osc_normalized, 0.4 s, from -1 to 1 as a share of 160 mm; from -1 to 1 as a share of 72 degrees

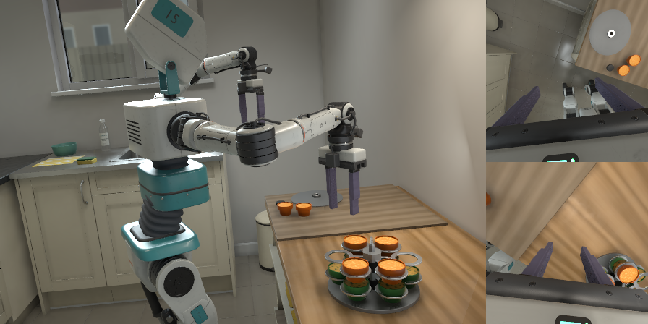R 367 -488 978, 0 -1 -100, 12 -99 1, 64. L 428 103 1166, 0 0 -100, 0 -100 0, 128. Base. Camera -367 -1338 1373, 44 87 -22, 88 -47 -8

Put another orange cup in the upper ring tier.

[0.111, 0.555, -0.073, 0.003, 0.005, -0.035, 0.00, 0.000, 0.000, 0.000, 0.000, 0.000, 0.000, -1.00, 0.000, 0.000, 0.000]
